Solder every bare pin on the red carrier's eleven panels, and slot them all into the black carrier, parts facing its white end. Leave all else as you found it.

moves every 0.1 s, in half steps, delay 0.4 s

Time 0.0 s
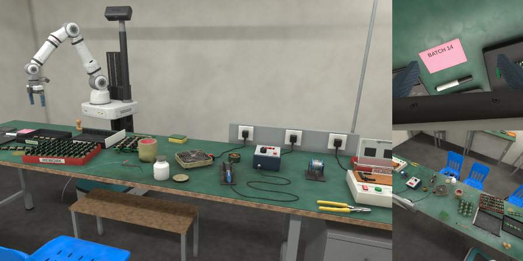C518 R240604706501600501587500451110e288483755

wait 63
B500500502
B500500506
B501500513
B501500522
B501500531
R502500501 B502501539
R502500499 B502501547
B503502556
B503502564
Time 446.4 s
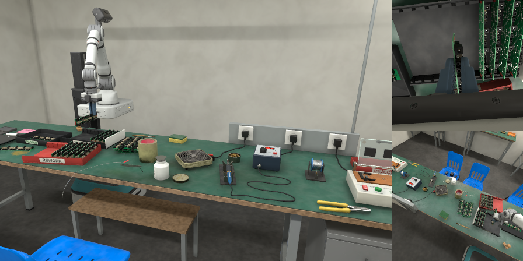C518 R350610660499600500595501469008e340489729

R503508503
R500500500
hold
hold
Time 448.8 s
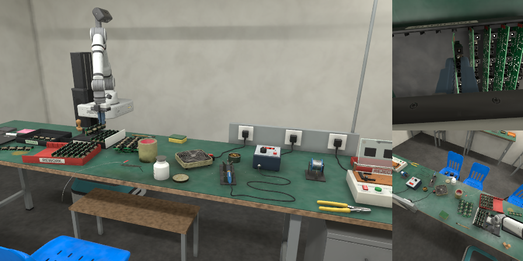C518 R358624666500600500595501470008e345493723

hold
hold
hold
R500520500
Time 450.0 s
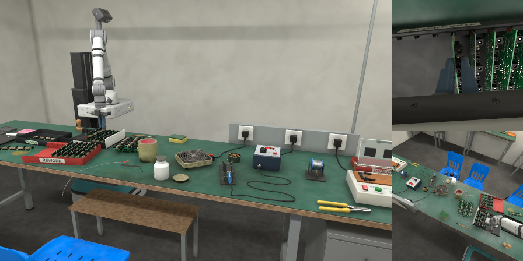C518 R358631666500600500595500470008e346497719

hold
hold
hold
hold
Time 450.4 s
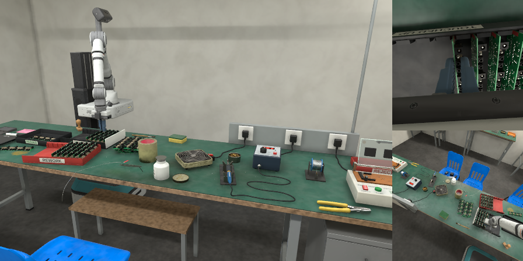C518 R358636666500600500595500470008e347500716

hold
R500500500
hold
hold
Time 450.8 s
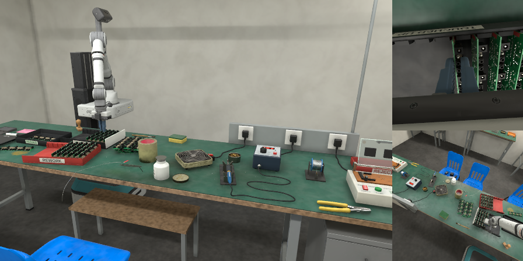C518 R358637666500600500595500470008e347500715

hold
hold
R500500500500500500510
R500500500500500500509
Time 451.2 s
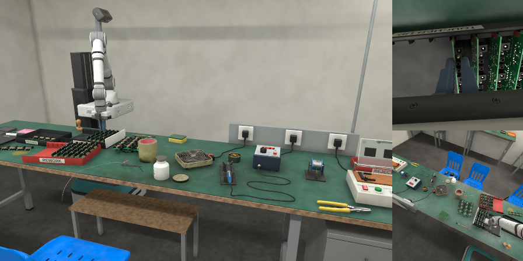C518 R358637666500600500595500470008e347500715

hold
hold
hold
hold
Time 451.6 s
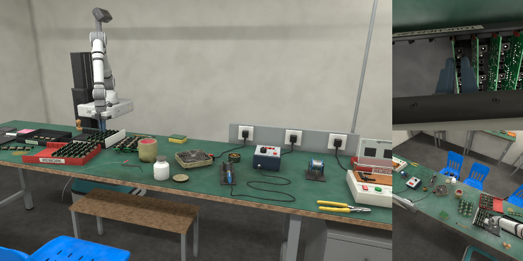C518 R358637666500600500595500470008e347500715

R500486500
R500458500
R497432497499498498500
R495418488497490497500
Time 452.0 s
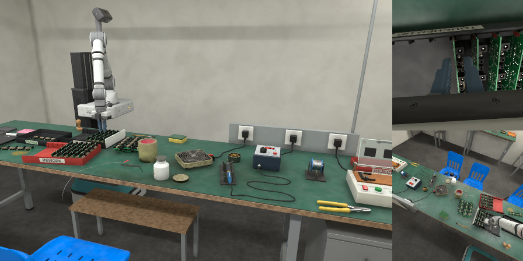C518 R358637666500600500595500470017e347500715

R492426477493482496503
R487452465489474495500
R485476458486470492500
R484490454486468492500
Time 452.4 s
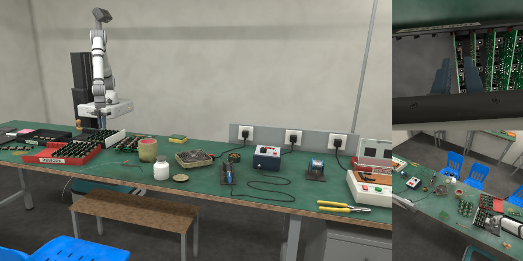C518 R357629666500600499596499471017e345495720

R486494455486468492500
R485496456486468492500
R485496456484468491500
R485494456484468491500
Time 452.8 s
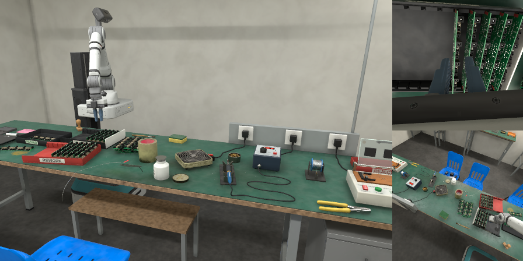C518 R355618659506600492599493488020e341491726

R485494456484468491500
R485496458486466492500
R486496459485466494500
R487494457483468493500
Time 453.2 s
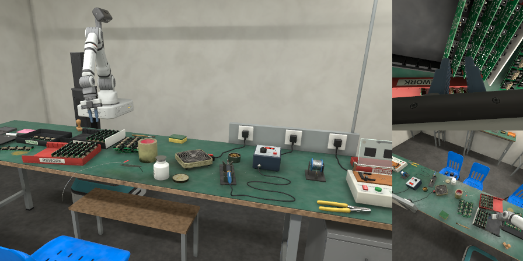C518 R352617649515598484598487513020e337493723

R486494459484468491500
R485494458486468492500
R486494459486466492500
R488494459484466491500
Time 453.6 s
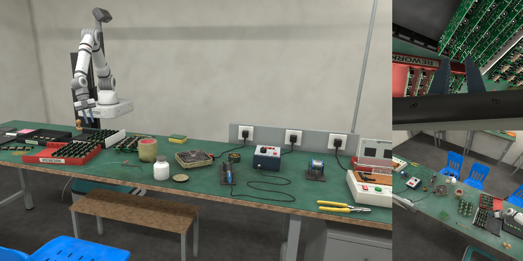C518 R349616640526594479591484538020e333495719

R486496461484468491500
R485496458486468492500
R485498456486468492500
R485502456486468492500
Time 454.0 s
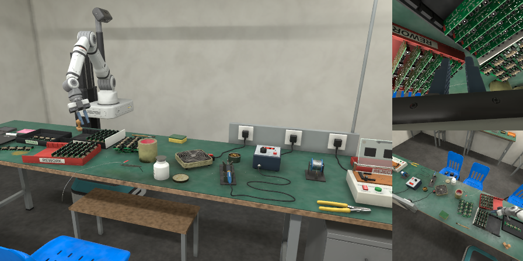C518 R347614631537590476578483560020e329500714

R482506453486468490500
R481512449486468490500
R479522442484468491500
R476532437484468491500
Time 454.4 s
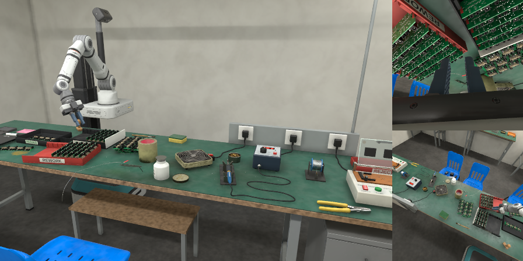C518 R344614622549584477560487579020e324506708

R474540430486468492500
R469550423486468492500
R470550427486472492500
R477544442488478492500
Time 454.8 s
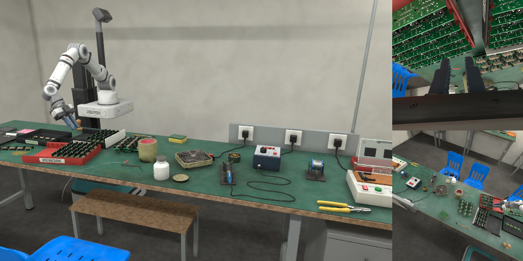C518 R340616611560578482538492592020e318519698

R484528460491486495500
R493514481
hold
R500496500498500499500
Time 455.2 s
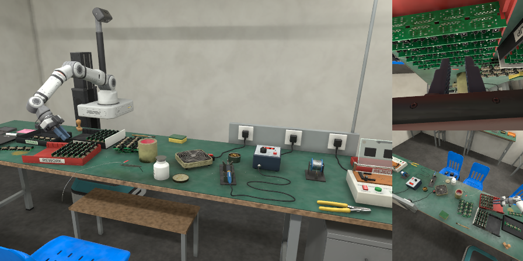C518 R334626596568573489515500599020e312547686

hold
hold
hold
hold
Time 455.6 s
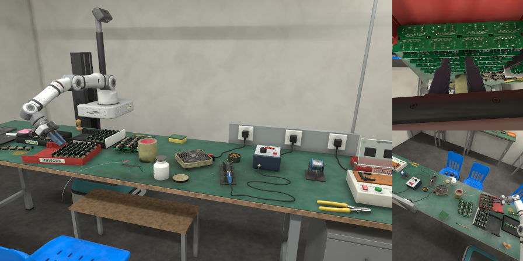C518 R332630591570571491509504600020e310563683

hold
hold
hold
hold
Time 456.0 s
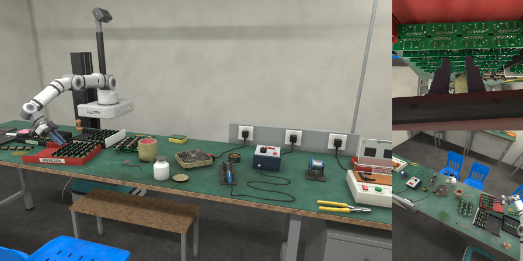C518 R332630590570571491509504600020e310563683

hold
hold
hold
hold
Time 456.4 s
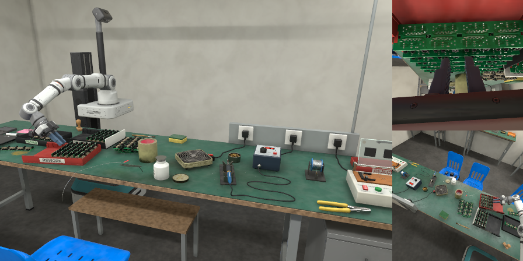C518 R332630590570571491509504600020e310563683

hold
hold
hold
hold
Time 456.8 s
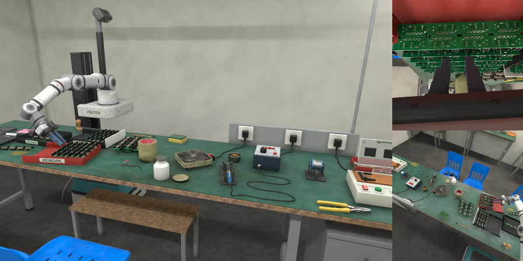C518 R332630590570571491509504600020e310563683

hold
hold
hold
hold
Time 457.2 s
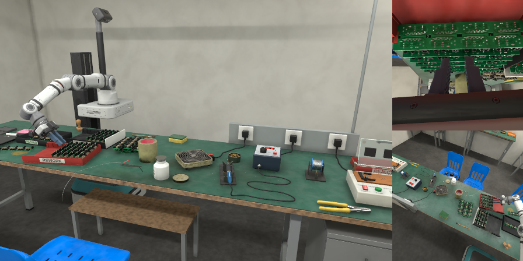C518 R332630590570571491509504600020e310563683

hold
hold
hold
hold
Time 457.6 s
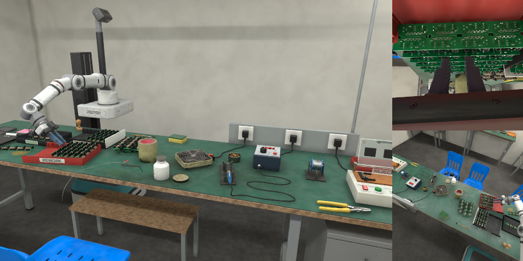C518 R332630590570571491509504600020e310563683

hold
R501500502505512504500
R501500504512524508500
R502496509516530511500
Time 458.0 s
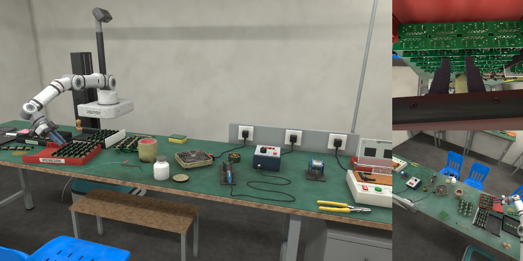C518 R332630590570571491509504600020e310563683

R500498508516532511500
R499498510514532510500
R499498510514532510500
R501498511515532513500
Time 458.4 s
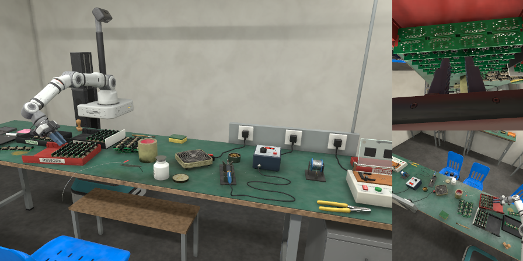C518 R332630591567573488517501599020e311557684

R501498511515532513500
R501500511516532511500
R499500510516532511500
R499498510514532510500
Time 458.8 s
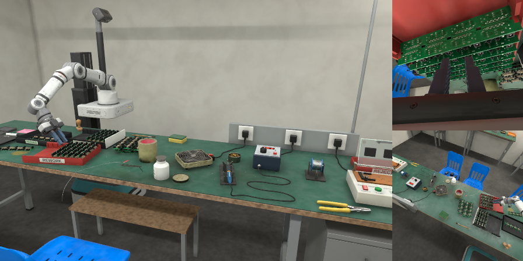C518 R332629593558579481540492591020e314544687

R501496513514532510500
R499498512516532511500
R501498511516530511500
R501500511515530513500
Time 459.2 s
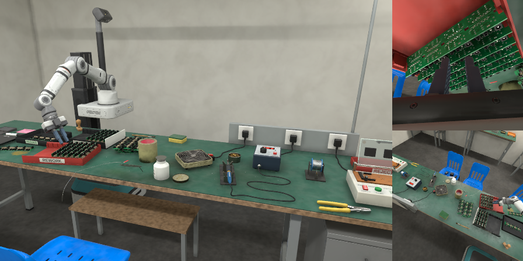C518 R332629595546586478561487578020e318535689

R501498513515532513500
R500498515516532511500
R500498515514532510500
R499498512514532510500
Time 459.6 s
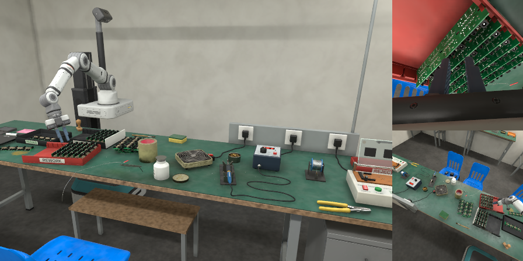C518 R332629598534592479579485560020e322530691

R501498513516532511500
R500498515516532511500
R500498515516532511500
R500496515516532511500
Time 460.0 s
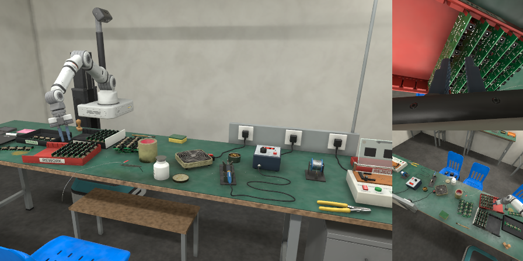C518 R332629601521596483592487538020e325527692

R502498515516532511500
R501498513514530510500
R501498513512526510500
R502498509507516504500
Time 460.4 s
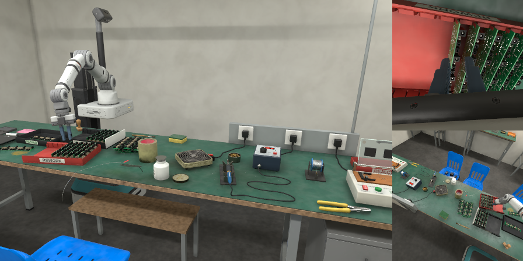C518 R331628604510599490599492514020e329527692

hold
R498500499500500500500
hold
R500500500
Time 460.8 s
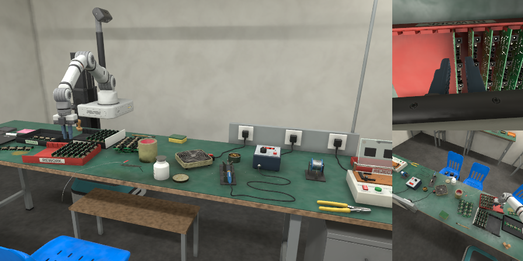C518 R332628606501600499600499491020e332529691

hold
hold
hold
hold
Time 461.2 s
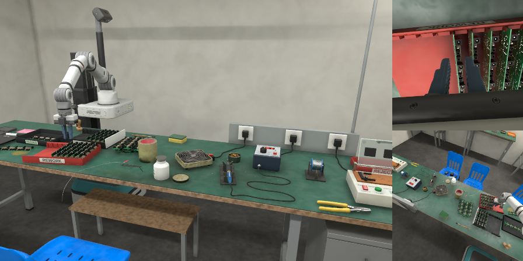C518 R332628607500600500599500489020e332529691

hold
hold
hold
hold
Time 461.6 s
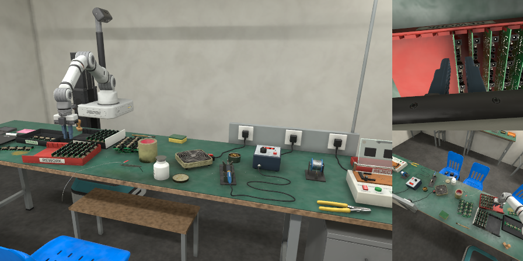C518 R332628607500600500599500489020e332529691

hold
hold
hold
hold
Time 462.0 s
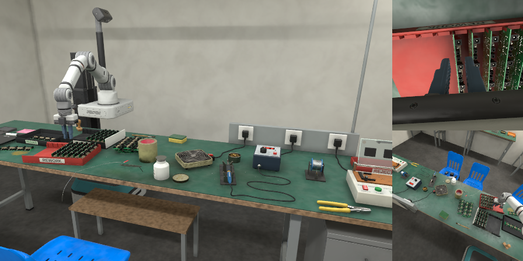C518 R332628607500600500599500489020e332529691

hold
hold
hold
hold
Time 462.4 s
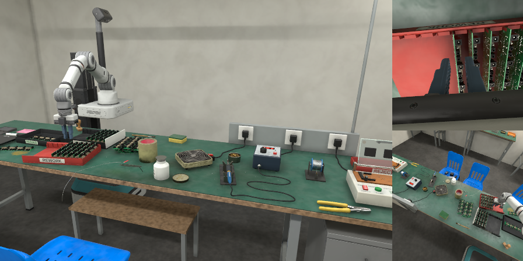C518 R332628607500600500599500489020e332529691

hold
hold
R500520500
R500538500
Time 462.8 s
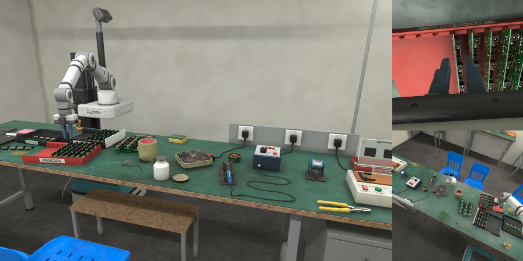C518 R332628607500600500599500489020e332529691

R500546500
R500538500
R500522500
hold
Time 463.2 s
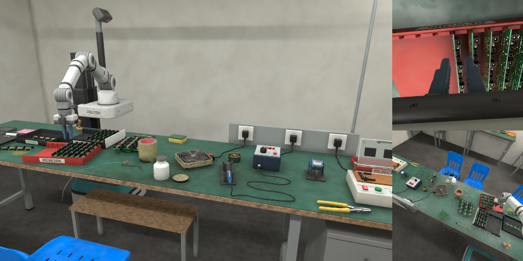C518 R332629607500600500599500489020e332530691

hold
R500498500500500500480
hold
R500500500
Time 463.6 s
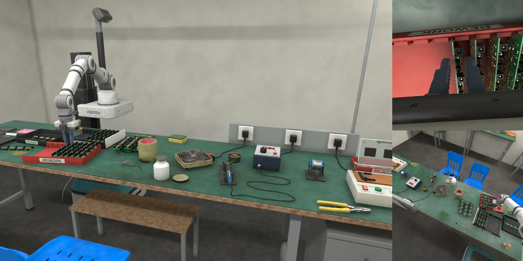C518 R332637607500600500599500489020e332534689

hold
R504496501
R504476501
R502450501
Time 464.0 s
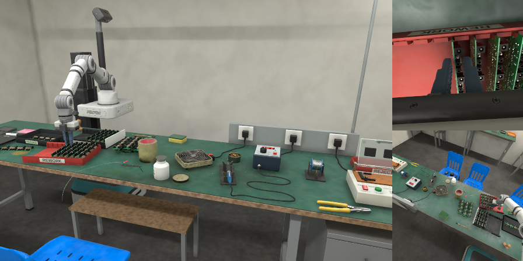C518 R332637607500600500599500489011e332534689

R502432501
R501426502
R499420510500502500500
R498414522502504501500
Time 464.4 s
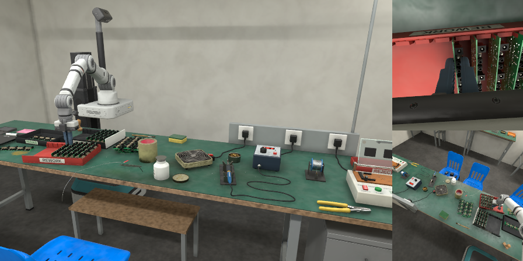C518 R331635607500600500599500489008e332533689

R498414539500508500500
R497424557500512500500
R495446578500516500500
R495470592502520501500
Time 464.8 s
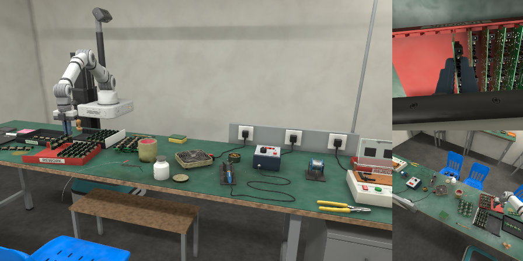C518 R332620608500600500599500488008e332525693

R494484598502522501500
R494486596500520500500
R496490582501516498500
R496492561502512499500
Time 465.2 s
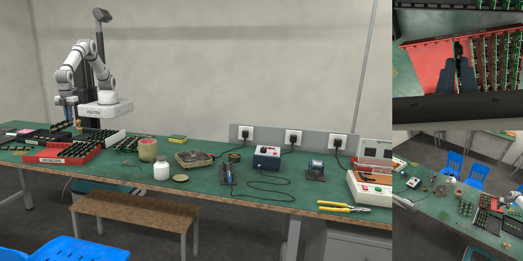C518 R331605619500600499598500480008e332509705

R497496532502508501500
hold
hold
hold
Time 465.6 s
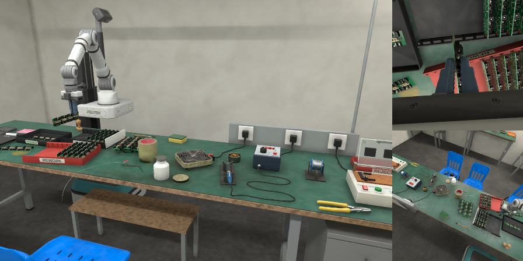C518 R329602639500600499594500466008e331495719

hold
hold
hold
hold
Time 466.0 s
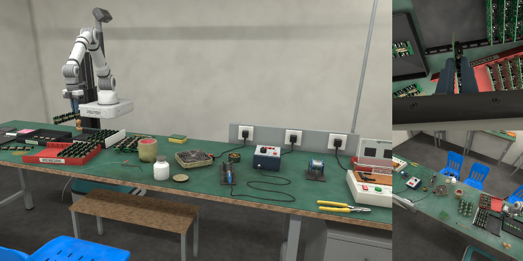C518 R329601643500600500593500463008e331493722

hold
hold
hold
hold
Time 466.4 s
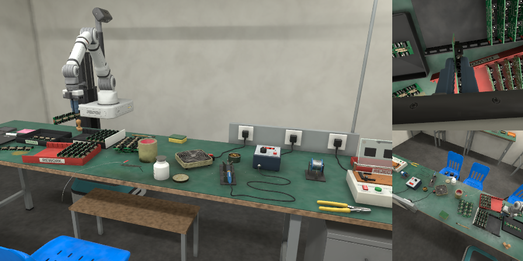C518 R329601643500600500593500463008e331493722

B502500500
B504500500
B506500500
B509500501
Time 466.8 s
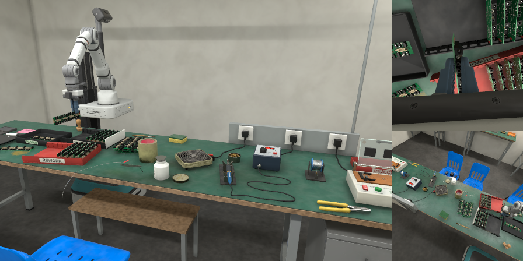C518 R329601643500600500593500463008e331493722

B512500501
B515500501
B517500501
B520500502
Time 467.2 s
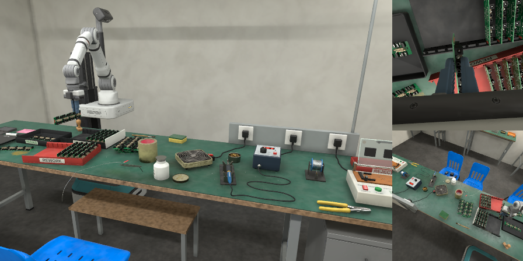C518 R330601643500600500593500463008e332493722

B523500502
B525500503
B527500503
B530500504
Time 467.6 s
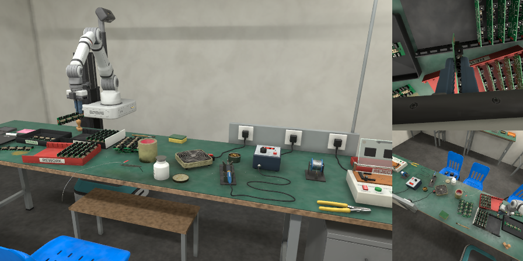C518 R336601641500600500593500463008e338493720

B532500504
B534500505
B537501505
B539501506
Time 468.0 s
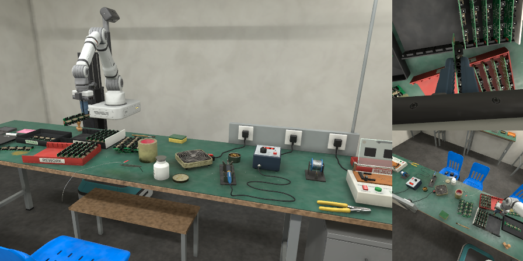C518 R346601637500600500593500463008e348493716

B541500504
B543500504
B545501505
B547501505
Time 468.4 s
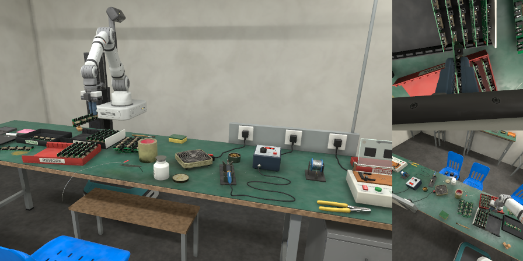C518 R360601633500600500593500464008e362493712

B548501504
B550501504
B552501503
B553501503
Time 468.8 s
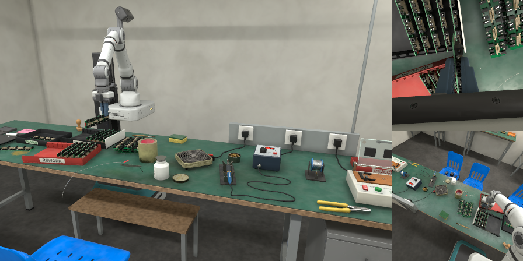C518 R379601627500600500593500464008e380493706

B554500503
B555500502
B556500503
B557501503
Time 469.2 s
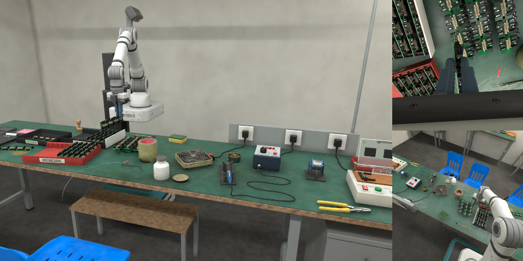C518 R401601621500600500594500465008e401493700

B559500503
B559500503
B559500503
B560500503
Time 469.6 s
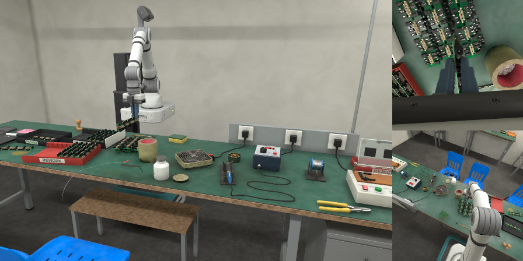C518 R424601614500600500594500466008e424493693

B561501503
B561501504
B561501503
B561501502
